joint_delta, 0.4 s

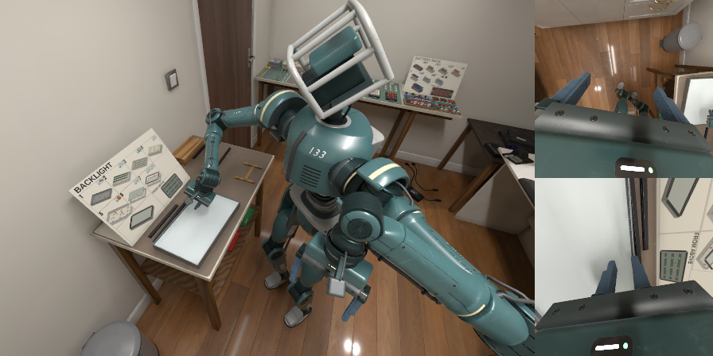R joints 53 54 -84 118 33 -90 23, 421 -278 80, 35 -34 -87, 62 -62 48, 26. L joints 110 84 -75 136 -76 109 -104, 302 330 386, 22 10 -97, 38 -92 0, 110. Torso joints 490. Base. Camera 512 431 884, -39 -61 -69, -87 49 5

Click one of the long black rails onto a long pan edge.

R449752521572611687401500 L499500499500499500500500 B500500500
